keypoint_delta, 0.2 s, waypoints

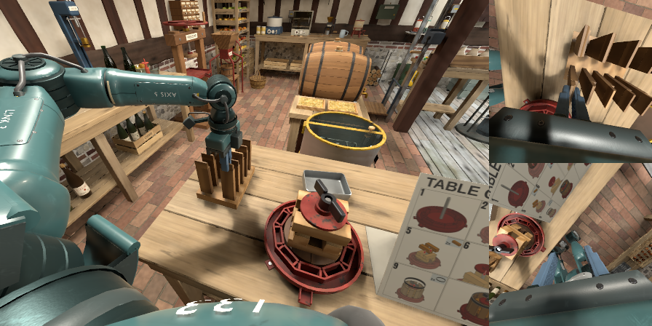R 347 161 31, 1 100 -1, 56 -1 -83, 52. L -52 357 413, 0 100 0, 33 0 94, 7. Base. Head 29 40. Camera 530, 0 64 76, 100 0 0

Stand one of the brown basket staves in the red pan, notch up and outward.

R500500500 L500458500498500494502500506 B500500500
